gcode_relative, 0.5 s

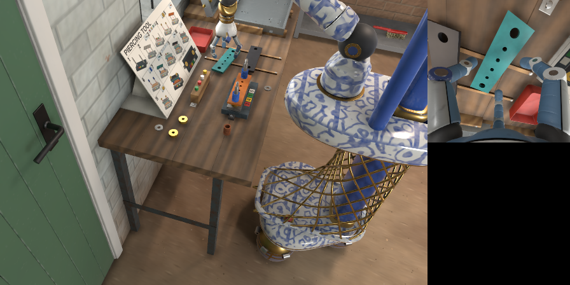R 527 -257 814, -2 2 -100, 98 -17 -3, 84, tips 0 -50 147, 43 25 147, -44 25 146. Base. Camera 231 1048 1745, 15 -64 -75, -96 -29 5

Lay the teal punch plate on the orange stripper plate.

G91 G1 X1.0 Y-2.2 Z-3.0 A0.0 B0.0 C0.0 S84.5
